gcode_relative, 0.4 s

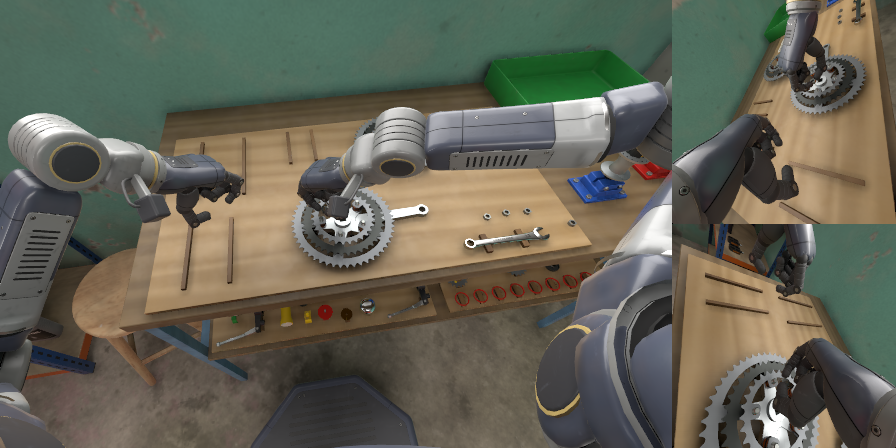R 450 -38 63, 0 0 -100, 65 76 0, 2, tips 18 33 107, 19 57 108, 7 43 67, -10 41 60, -21 41 54. L 451 144 100, 0 0 -100, -64 77 0, 19, tips 17 -23 106, 17 -71 108, 6 -44 74, -10 -40 66, -21 -39 60. Base. Camera 104 -10 536, 55 -8 -83, -15 -99 0

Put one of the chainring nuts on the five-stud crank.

T1 G91 G1 X-2.7 Y7.6 Z-11.5 A-1.2 B0.8 C0.0 S0.0
T2 G91 G1 X-0.1 Y-0.3 Z0.1 A0.0 B0.0 C0.0 S19.3
